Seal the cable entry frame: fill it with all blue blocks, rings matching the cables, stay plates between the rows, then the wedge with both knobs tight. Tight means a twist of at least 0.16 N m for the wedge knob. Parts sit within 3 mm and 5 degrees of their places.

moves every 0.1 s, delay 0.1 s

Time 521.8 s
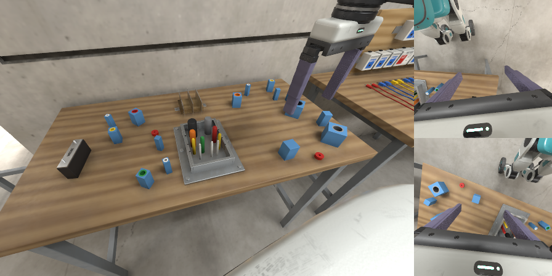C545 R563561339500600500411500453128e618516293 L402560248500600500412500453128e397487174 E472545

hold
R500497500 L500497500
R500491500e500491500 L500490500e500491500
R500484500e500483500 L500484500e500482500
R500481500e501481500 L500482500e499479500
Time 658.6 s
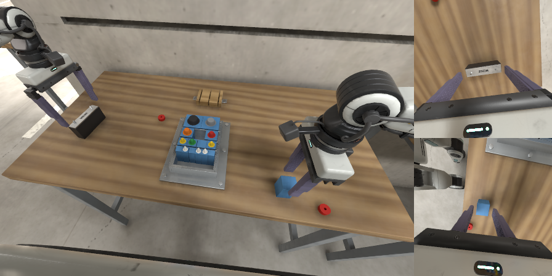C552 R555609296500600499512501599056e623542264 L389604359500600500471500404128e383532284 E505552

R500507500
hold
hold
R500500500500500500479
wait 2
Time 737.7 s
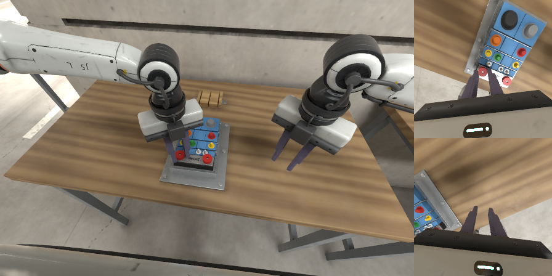C552 R550600306500600500573500432032e617540272 L481606314500600500598500521026e409523301 E505552

L498500499500555500500
L498500500500555500500e497501499
L498500501500555500500
L498500501500555500500
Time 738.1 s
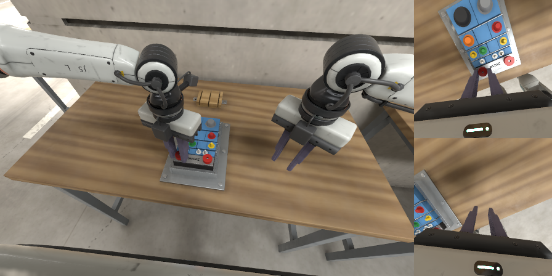C552 R550600306500600500573500432032e617540272 L480606314500600500581500442026e407525300 E505552

L499500501500555500500
L499500502500555500500
L499500502500551500510e501500500
L500500501500534500505
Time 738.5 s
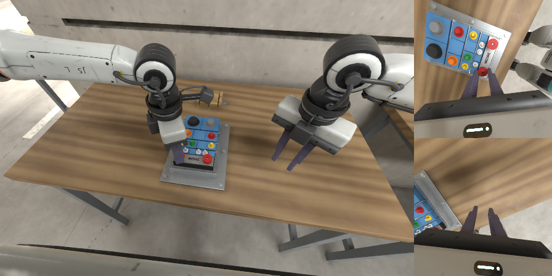C552 R550600306500600500573500432032e617540272 L479606315500600500515500401026e407526300 E505552

L500499501500516500500
L500499500500506500500
hold
L500500500
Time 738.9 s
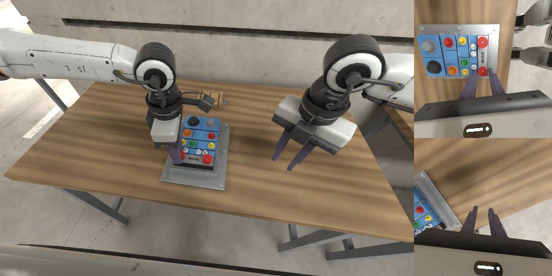C552 R550600306500600500573500432032e617540272 L479606315500600500500500400031e407526300 E505552

hold
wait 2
L500500499500477500500
L501500498500454500500
L501500498500446500500
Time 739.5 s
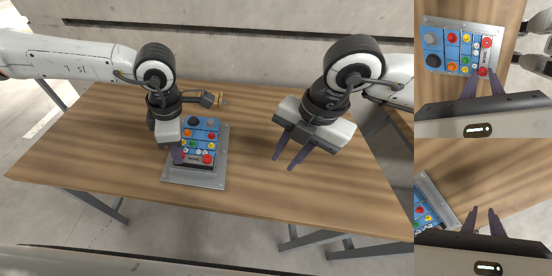C552 R550600306500600500573500432032e617540272 L479606315500600500523500403031e407526300 E505552

L501500498500445500500e502495500
L501500499500445500500
L502500499500445500500
L502500499500445500500
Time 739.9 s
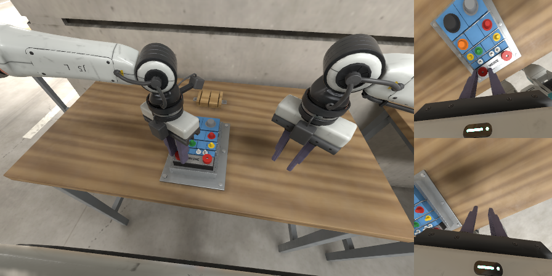C552 R550600306500600500573500432032e617540272 L480606314500600500592500460031e408524301 E505552

L502500499500445500500
L502500500500446500500e502493500
L502500501500449500488
L501500501500465500500
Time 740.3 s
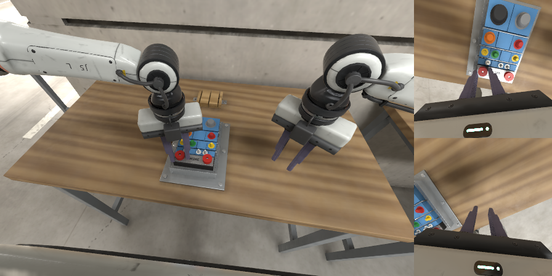C552 R550600306500600500573500432032e617540272 L481606314500600500593500538031e409522301 E505552

L500500500500487500500
L499500500500518500500
L498500499500543500500
L498500499500553500491
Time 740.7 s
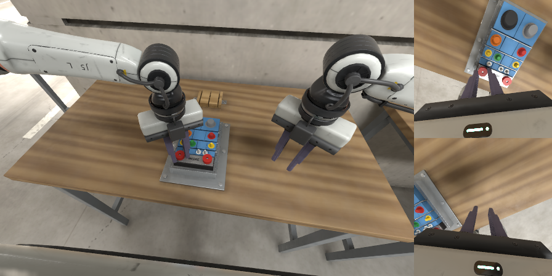C552 R550600306500600500573500432032e617540272 L481606314500600500598500520027e408523301 E505552

L498500500500554500500
L498500501500555500500e498501499
L498500501500555500500
L499500501500555500500
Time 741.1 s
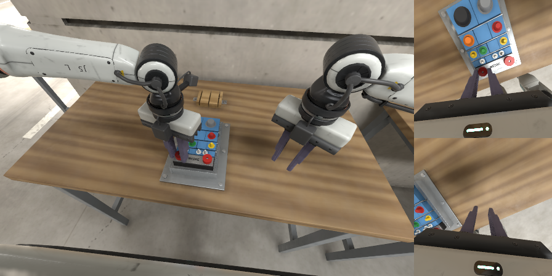C552 R550600306500600500573500432032e617540272 L480606314500600500582500442027e407524300 E505552

L499500501500555500500
L499500502500555500500e499502500
L499500502500551500510
L500500501500535500504
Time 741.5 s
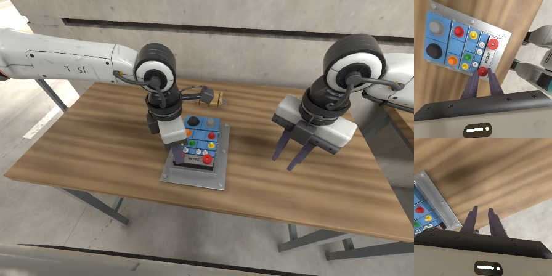C552 R550600306500600500573500432032e617540272 L479606315500600500515500401027e407526300 E505552

L500500500500513500500
L500500499500482500500
L501500498500458500500
L501500499500447500500e502494500
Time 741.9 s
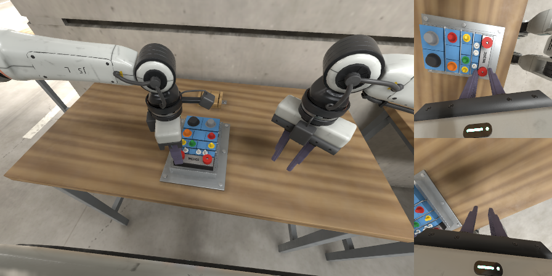C552 R550600306500600500573500432032e617540272 L479606315500600500533500405031e407526300 E505552

L501500499500445500500
L501499499500445500500
L501500498500445500500
L502500499500445500500
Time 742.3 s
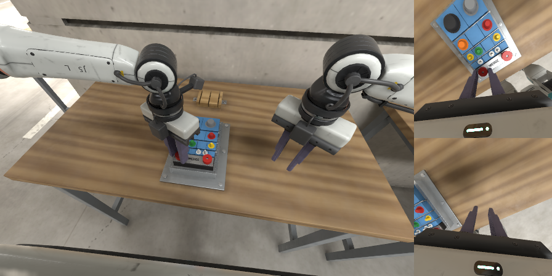C552 R550600306500600500573500432032e617540272 L480606314500600500592500460031e408525300 E505552

L502500499500445500500e502494500
L502500500500445500500
L502500501500449500488
L501500501500466500500
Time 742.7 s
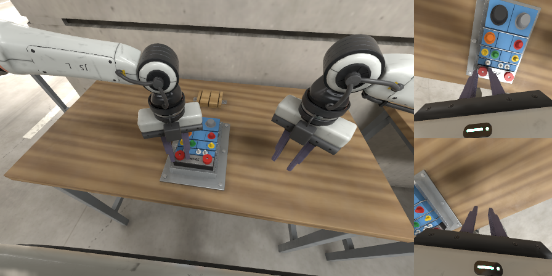C552 R550600306500600500573500432032e617540272 L481606314500600500595500530031e408523301 E505552

hold
L500500499500517500500
L499500499500542500500
L498500499500553500500e497501499
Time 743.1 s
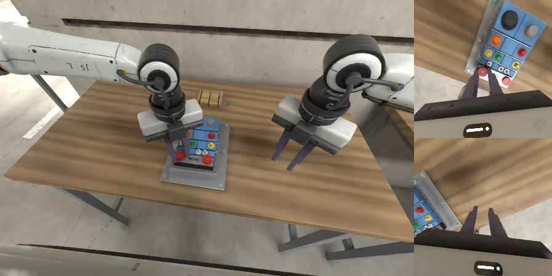C552 R550600306500600500573500432032e617540272 L481606314500600500595500531025e409523301 E505552

L498500500500555500500
L498500501500555500500
L498500501500555500500
L498500501500555500500
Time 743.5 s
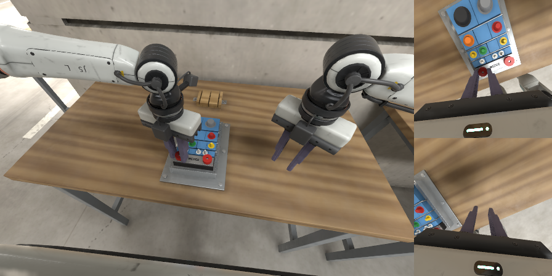C552 R550600306500600500573500432032e617540272 L480606314500600500587500451025e408525300 E505552

L498500501500555500500e498500499
L499500502500555500500
L499500502500552501510
L500500501500535500506
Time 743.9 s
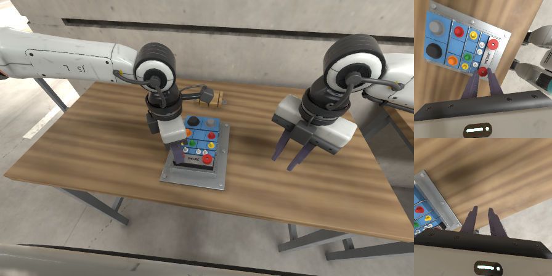C552 R550600306500600500573500432032e617540272 L479606315500600500515500401025e407526300 E505552

L500500501500512500500
L500500499500482500500
L500500498500458500500
L501500498500447500500e501495500
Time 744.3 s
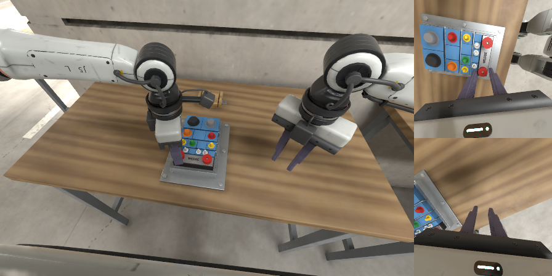C552 R550600306500600500573500432032e617540272 L479606315500600500533500406031e407526300 E505552

L501500499500445500500
L502499499500445500500
L502500499500446500500
L502500499500446500500e502495500
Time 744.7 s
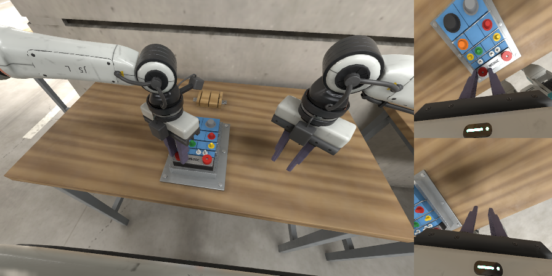C552 R550600306500600500573500432032e617540272 L480606314500600500591500460031e407525301 E505552

L502500499500445500500
L502500500500445500500
L502500501500448500488
L501500501500465500500
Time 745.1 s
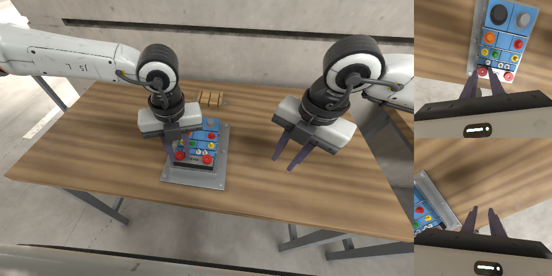C552 R550600306500600500573500432032e617540272 L481606314500600500592500538031e408523301 E505552

L501500500500484500500
hold
L500500500500499500500
hold
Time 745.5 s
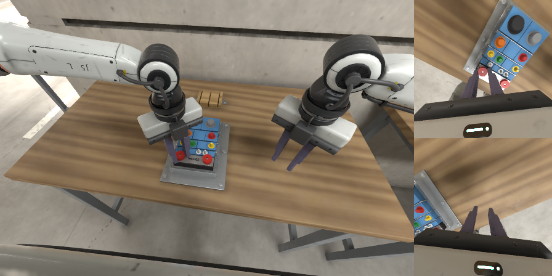C552 R550600306500600500573500432032e617540272 L481606314500600500586500551027e409523301 E505552

hold
L500500500500500500491
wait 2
L499500500500518500500
L499500499500536500500e501500500
L498500500500543500500
L498500500500543500500
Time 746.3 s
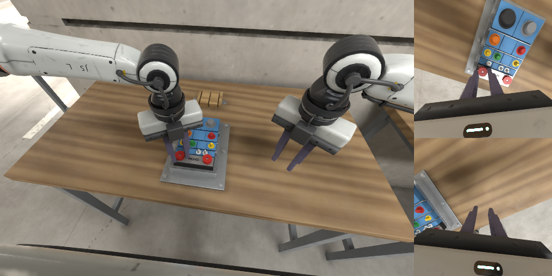C552 R550600306500600500573500432032e617540272 L481606314500600500598500519027e408524301 E505552

L498500500501543500500
L499500500500543500500
L499500501500543500500e500500500
L499500501500541500500
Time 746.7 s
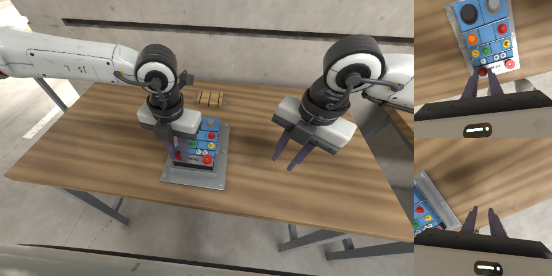C552 R550600306500600500573500432032e617540272 L480606314500600500593500464027e407525300 E505552

L499500500500528500500
L500500500500514500500
L500500500500506500500
hold
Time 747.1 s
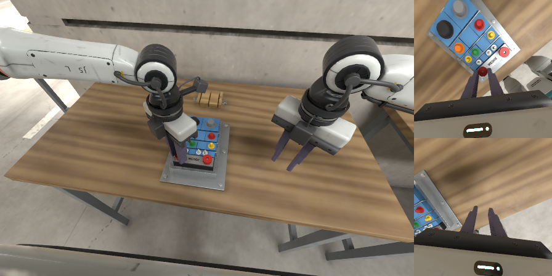C552 R550600306500600500573500432032e617540272 L480607314500600500570500429027e407525300 E505552

hold
L500500500500523500500
L499500501500542500500
L499500500500532500500
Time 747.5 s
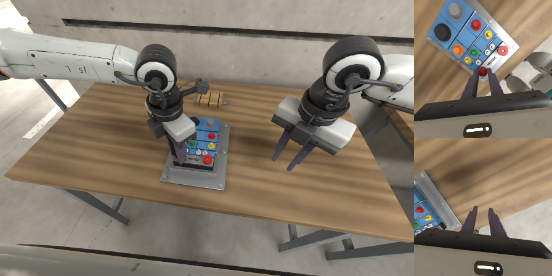C552 R550600306500600500573500432032e617540272 L479607315500600500551500414027e407526300 E505552

hold
L501500499500503500500
hold
L501500499500503500500
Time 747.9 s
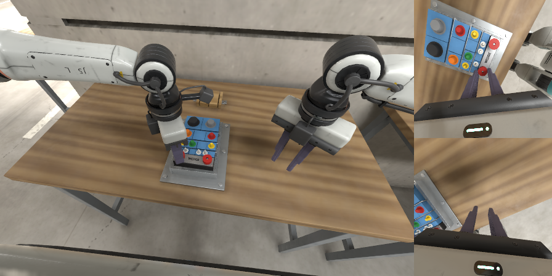C552 R550600306500600500573500432032e617540272 L479607315500600500535500406027e407526300 E505552

L501500500500515500500
L501500500500526500500
L501500500500520500500
hold
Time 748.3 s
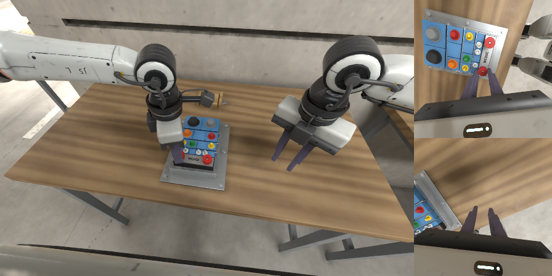C552 R550600306500600500573500432032e617540272 L479607315500600501511501401026e407527300 E505552

hold
L500500500500500500510
L500500500500500500507
hold
hold
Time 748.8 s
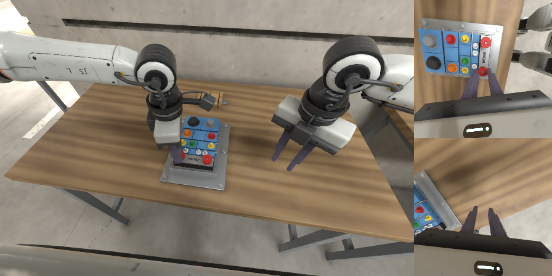C552 R550600306500600500573500432032e617540272 L479607315500600501509501400025e407527300 E505552

hold
hold
L499497500e500495499
L495481500e494487495
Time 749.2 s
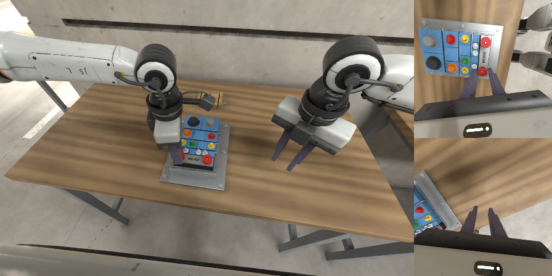C552 R550600306500600500573500432032e617540272 L479606315500600501509501400032e407526300 E505552

L489465501500500500519
L474464502
L460473504499500500528
L452484505
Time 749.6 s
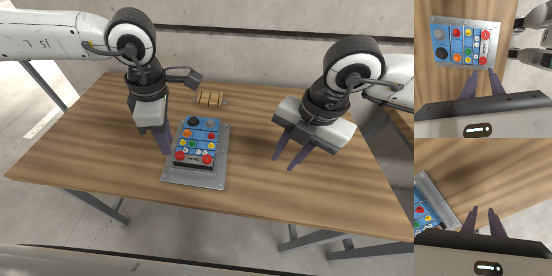C552 R550600306500600500573500432032e617540272 L468592316500600500509500400033e397521294 E505552

L451491505
L457496504
L465499504
L480500502
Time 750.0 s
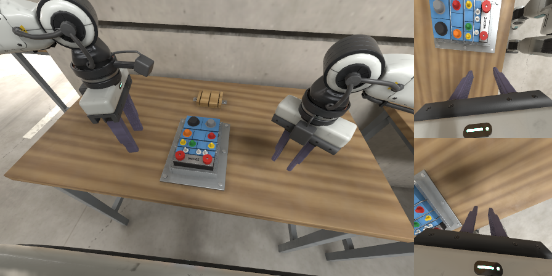C552 R550600306500600500573500432032e617540272 L450590318500600500509500400060e383524283 E505552

hold
hold
hold
L510501500500494500500e506493505
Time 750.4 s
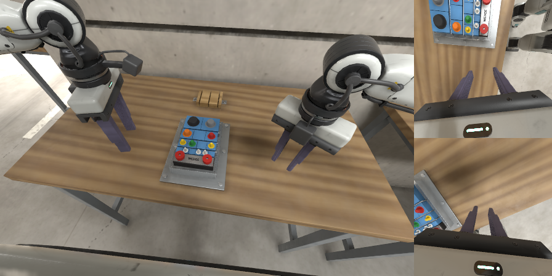C552 R550600306500600500573500432032e617540272 L448590318500600500509500400060e382524282 E505552

L519501498501489500495e513492511
L525500497501485500500
L528501497500483500486
L528502497500483500500
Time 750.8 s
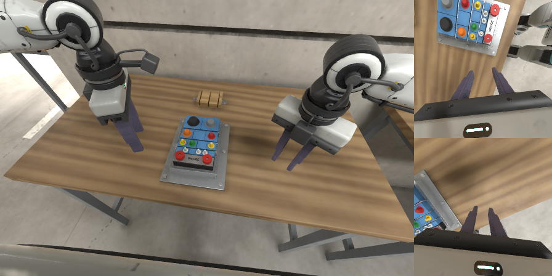C552 R550600306500600500573500432032e617540272 L458590317500600500530501404046e389521288 E505552

L528503497500483500491
L528505497500483499500
L527507497500483499500
L526510497500483500500
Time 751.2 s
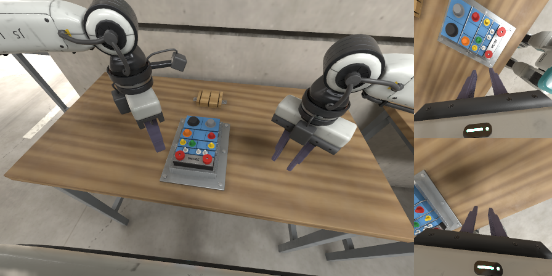C552 R550600306500600500573500432032e617540272 L470592315500600500553500415037e399520294 E505552

L524513497500483500500
L519519498500483499500e515502509
L513523498500484499500
L507524499501489500500
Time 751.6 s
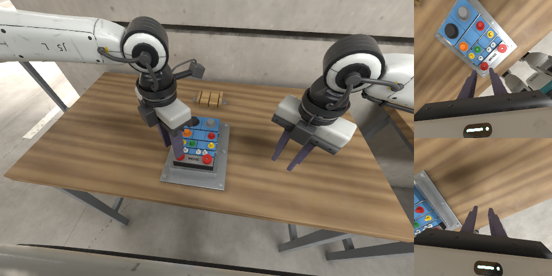C552 R550600306500600500573500432032e617540272 L479600314500600500573500431037e406521299 E505552

L503523500501494500500
L501514500500497499500
hold
hold
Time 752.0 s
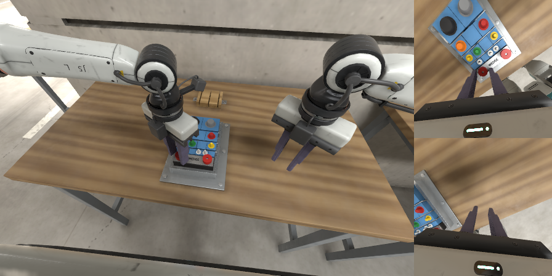C552 R550600306500600500573500432032e617540272 L480606314500600500577500436037e407524300 E505552

hold
hold
hold
L500500500500500500481
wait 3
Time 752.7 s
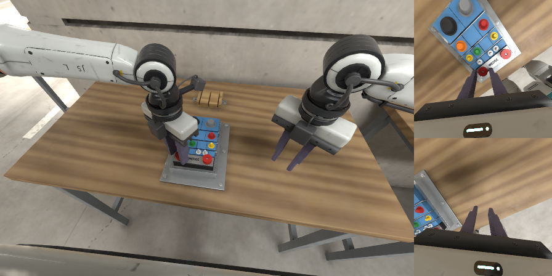C552 R550600306500600500573500432032e617540272 L480606314500600500577500436025e407524300 E505552

hold
hold
L499500501500508500492
L499500501500522501500
L499500501500524501500
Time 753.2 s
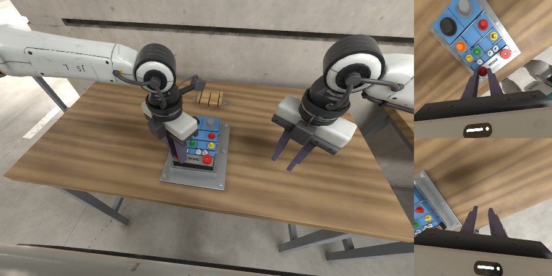C552 R550600306500600500573500432032e617540272 L480606315500600500572500430026e407524300 E505552

L499500501500515500500
hold
hold
L499500500500516500500
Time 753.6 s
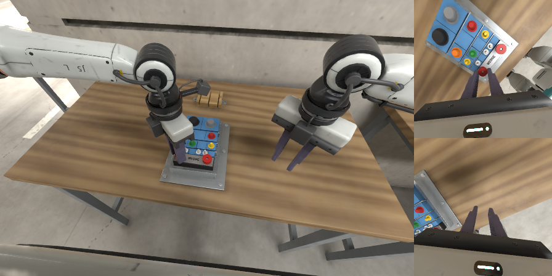C552 R550600306500600500573500432032e617540272 L479606315500600500558500419026e407525300 E505552

L499500501500528501500
L499500501500521501500
L500500500500509500500
hold
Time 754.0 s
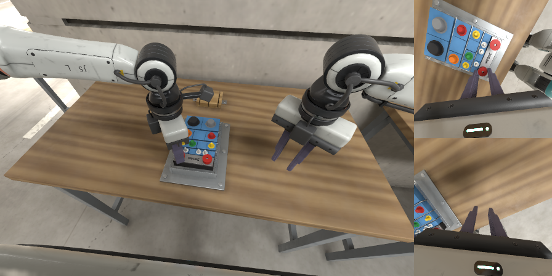C552 R550600306500600500573500432032e617540272 L479606315499600500536500407027e407525300 E505552

hold
L500500500500515500500
L500500501500527500500e501498500
L500500501500520500500
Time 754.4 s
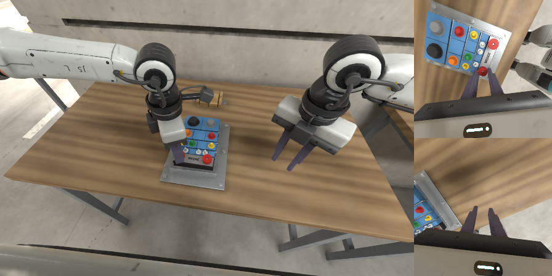C552 R550600306500600500573500432032e617540272 L479606315500600500521500402027e407525300 E505552

L500500500
L500500500500501500500
hold
hold
L500500500500500500510
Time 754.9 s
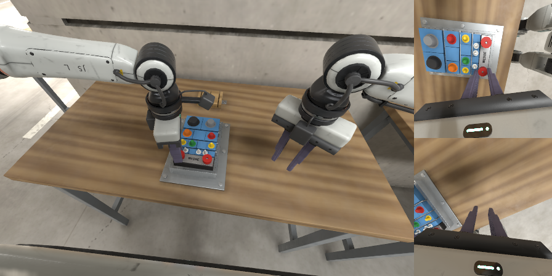C552 R550600306500600500573500432032e617540272 L479606315500600500509500400025e407525300 E505552

L500500500500500500507
hold
hold
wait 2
L499497500
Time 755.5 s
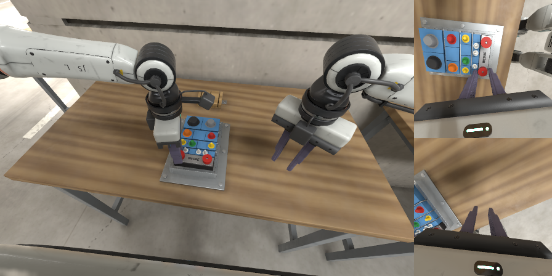C552 R550600306500600500573500432032e617540272 L479606315500600500509500400032e407525300 E505552

L495481500
L488466501500500500519
L475465503
L461473504500500500528
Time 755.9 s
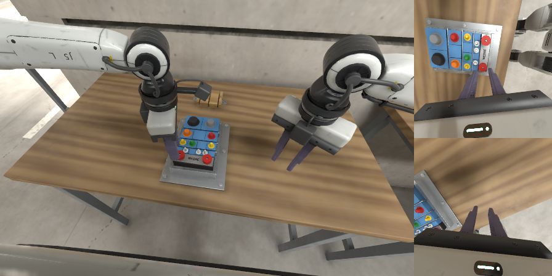C552 R550600306500600500573500432032e617540272 L475597316500600501509501400032e401521296 E505552

L452483504
L450491504
L456496504
L466499504e480502480
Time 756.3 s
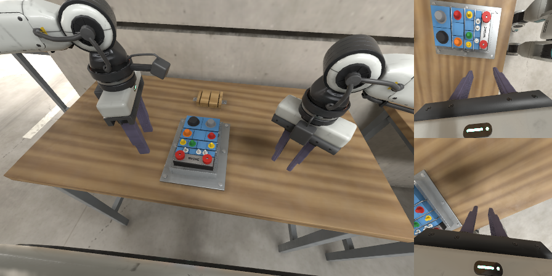C552 R550600306500600500573500432032e617540272 L458590317501600501509500400060e388521287 E505552

L481500503
L494500501
hold
hold
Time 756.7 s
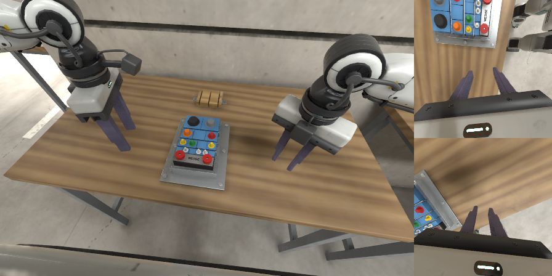C552 R550600306500600500573500432032e617540272 L448590318500600500509500400060e382522281 E505552

hold
hold
hold
hold
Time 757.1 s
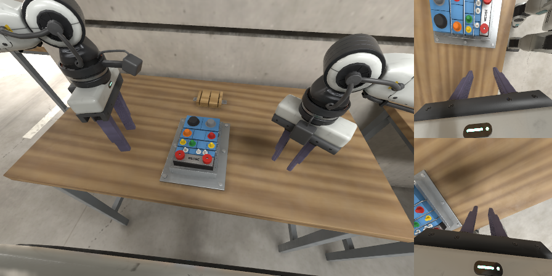C552 R550600306500600500573500432032e617540272 L448590318500600500509500400060e383522281 E505552

hold
hold
hold
hold
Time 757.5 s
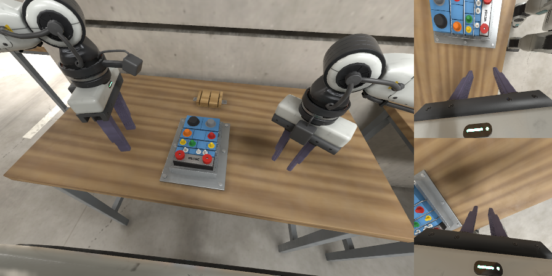C552 R550600306500600500573500432032e617540272 L448590318500600500509500400060e383522281 E505552

done
